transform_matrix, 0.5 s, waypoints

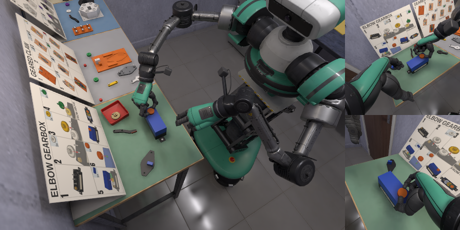R 588 -101 75, -15 30 -94, 87 49 1, 15, tips 18 26 107, 17 66 108, 7 45 62, -10 43 56, -22 42 51. L 491 51 179, -6 -34 -94, -98 17 0, 80, tips 15 1 124, 24 -94 126, 6 -94 125, -10 -40 65, -21 -39 59. Base. Camera 753 335 795, -28 -45 -85, -88 47 5
right matrix: -0.464 0.873 -0.152 0.588 0.821 0.488 0.296 -0.101 0.333 0.013 -0.943 0.075; gripper: 0.015; thumb: 0.018 0.026 0.107; index: 0.017 0.066 0.108; middle: 0.007 0.045 0.062; ring: -0.010 0.043 0.056; little: -0.022 0.042 0.051
left matrix: -0.164 -0.985 -0.062 0.491 -0.925 0.175 -0.336 0.051 0.342 0.002 -0.940 0.179; gripper: 0.080; thumb: 0.015 0.001 0.124; index: 0.024 -0.094 0.126; middle: 0.006 -0.094 0.125; ring: -0.010 -0.040 0.065; little: -0.021 -0.039 0.059
base: 0.000 0.000 0.000

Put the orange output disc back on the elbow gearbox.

right matrix: -0.461 0.873 -0.162 0.588 0.823 0.488 0.290 -0.100 0.332 0.001 -0.943 0.078; gripper: 0.000; thumb: 0.020 0.051 0.093; index: 0.023 0.041 0.093; ring: -0.011 0.043 0.055; little: -0.021 0.042 0.051
left matrix: -0.163 -0.985 -0.064 0.493 -0.925 0.175 -0.336 0.051 0.342 0.004 -0.940 0.178; middle: 0.006 -0.095 0.125
